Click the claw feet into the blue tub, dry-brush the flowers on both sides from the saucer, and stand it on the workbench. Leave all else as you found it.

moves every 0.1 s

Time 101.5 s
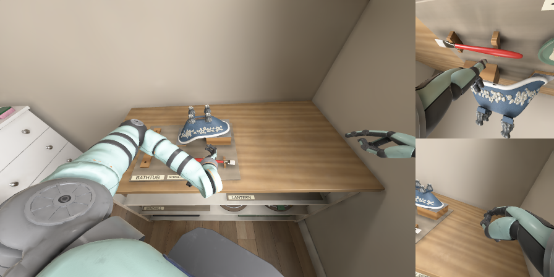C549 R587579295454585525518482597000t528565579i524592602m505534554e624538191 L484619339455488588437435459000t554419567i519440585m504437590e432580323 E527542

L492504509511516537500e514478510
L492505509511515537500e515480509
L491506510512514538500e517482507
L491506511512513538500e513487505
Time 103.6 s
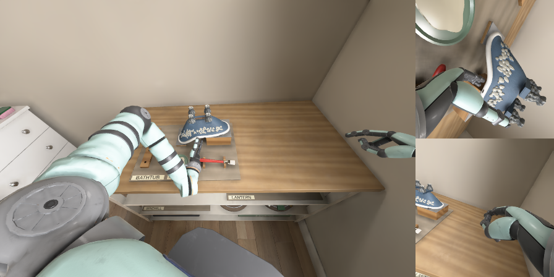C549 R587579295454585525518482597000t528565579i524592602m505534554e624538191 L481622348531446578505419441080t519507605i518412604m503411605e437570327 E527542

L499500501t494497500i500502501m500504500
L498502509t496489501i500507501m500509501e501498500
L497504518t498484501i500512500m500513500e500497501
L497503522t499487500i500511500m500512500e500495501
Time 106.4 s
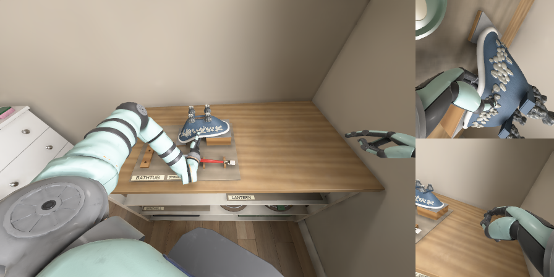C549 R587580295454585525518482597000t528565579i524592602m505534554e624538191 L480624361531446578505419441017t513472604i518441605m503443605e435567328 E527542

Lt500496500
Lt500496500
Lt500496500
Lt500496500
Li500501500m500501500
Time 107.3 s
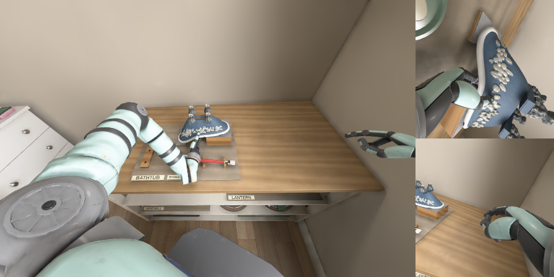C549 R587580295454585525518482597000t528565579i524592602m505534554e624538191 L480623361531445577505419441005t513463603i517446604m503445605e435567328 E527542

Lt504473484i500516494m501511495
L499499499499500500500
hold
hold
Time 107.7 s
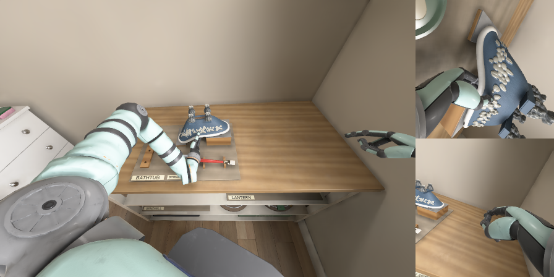C549 R587580295454585525518482597000t528565579i524592602m505534554e624538191 L480623361531444577504420440004t513463603i517446604m504445605e435568328 E527542

L499496500
L499491501500500501500
L499485502501500501500
L499479504502499501500
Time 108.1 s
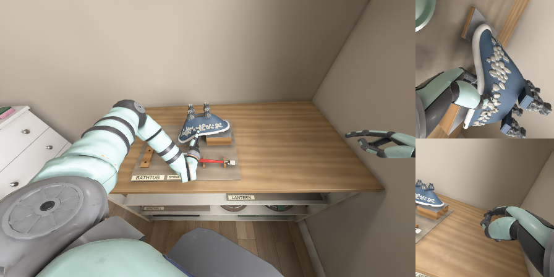C549 R587580295454585525518482597000t528565579i524592602m505534554e624538191 L479619362532444576505421439002t513461602i517447604m504446604e434565328 E527542

L498472507503499500500t503476486m500511496
L499468508503500500500e489479501
L500464506501500500500e487475500
L501463503497500500500e489469499
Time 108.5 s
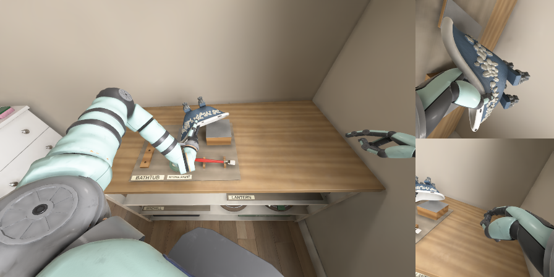C549 R587579294454585525518482597000t528565579i524592602m505534554e624538190 L479606365531443576505421439001t516460602i517446604m504448604e429556328 E527542

L504467500490499499500e488468497
L507472498484498498500e488469495
L509475496481498497500t499478487i500517494m500507497
L511476494479497497500
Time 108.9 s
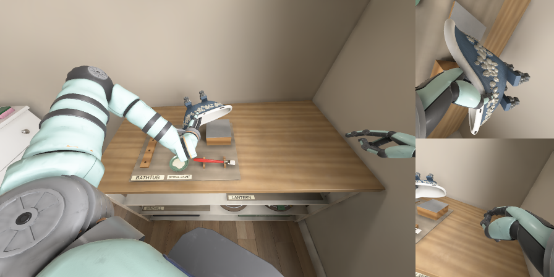C549 R587579295454585525518482597000t528565579i524592602m505534554e624538191 L482596364527465590504407463001t516460602i516446604m503448604e424541326 E527542

L513480493478496496500
L514483494478495495500t498478487
L516487494478493494500
L517489493479491494500
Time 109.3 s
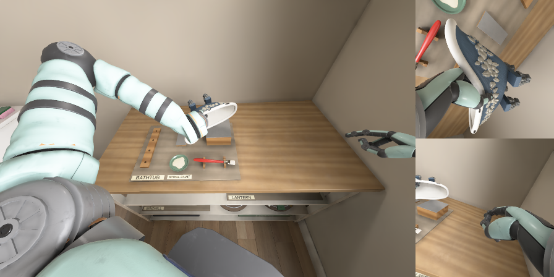C549 R587579295454585525518482597000t528565579i524592602m505534554e624538191 L489591362517497598499400497001t515460602i516446604m503448604e424529323 E527542

L518490493479491494500
L518491493479491493500
L518491493479491493500t498478487
L517491494479491493500
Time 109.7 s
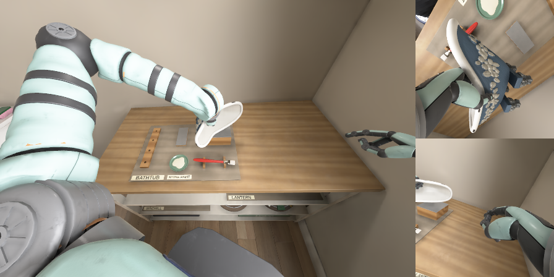C549 R587579295454585525518482597000t528565579i524592602m505534554e624538191 L496589359505529596487405529001t514460602i516446604m503448604e429522322 E527542

L518492494480491492500
L519493493480490491500
L520495493481489489500m501509496
L521497492483489487500t498479488
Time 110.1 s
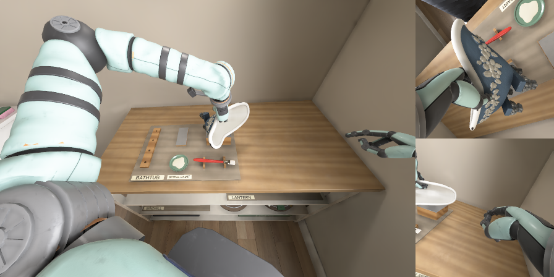C549 R587579295454585525518482597000t528565579i524592602m505534554e624538191 L505589356497556583468421553001t513460602i516446604m503447604e433520323 E527542

L521498492483489487500
L521499492483489487500
L521499493483489487500
L520499493482489487500e507508504
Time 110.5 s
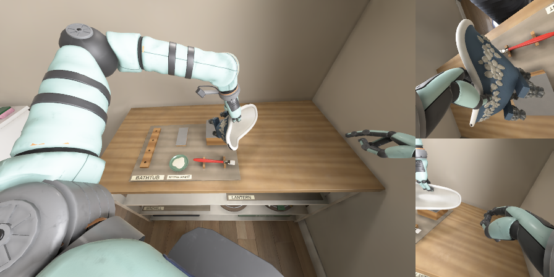C549 R587579295454585525518482597000t528565579i524592602m505534554e624538191 L515590352497577564445445563001t511460602i516446604m503446605e437523324 E527542

L520500492483489486500
L520502492484489485500m501512495
L519505492486489483500
L519507492487489482500
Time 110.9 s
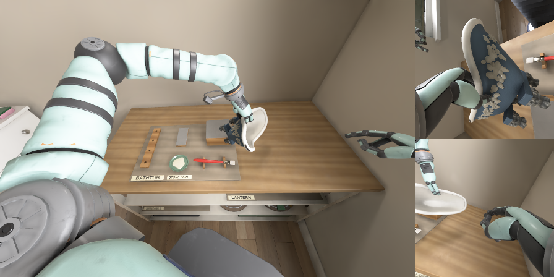C549 R587580295454585525518482597000t528565579i524592602m505534554e624538191 L524592349506588546427472562001t510460602i516447604m504445605e438529327 E527542

L519508492488490481500
L519509492488490481500
L519510491488489480500t504480488i501515494m500514493
L519510491488490480500e497529504
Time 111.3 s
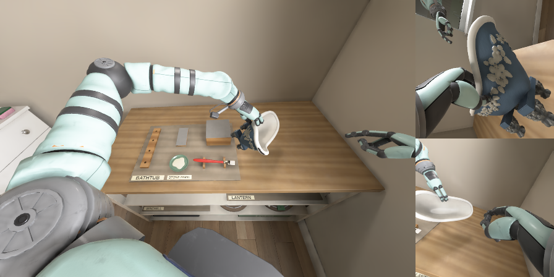C549 R587580295454585525518482597000t528565579i524592602m505534554e624538191 L535598345527591530414510550001t508460602i517449604m504444606e436539328 E527542

L516511491488491480500e496532503
L513513492488491479500t506479488i500512495
L507516494489492478500
L502519495491494477500
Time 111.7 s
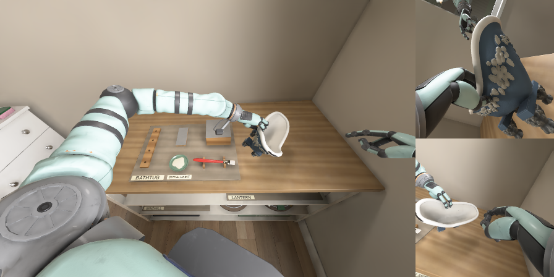C549 R587579295454585525518482597000t528565579i524592602m505534554e624538191 L541604343551584520417543534001t508461602i519450604m504444606e432555329 E527542

L498520496492495477500t508479489i499510496m500515492
L496520498492495478500
L497515499494496482500
L498508499496497488500t510478488m501516492
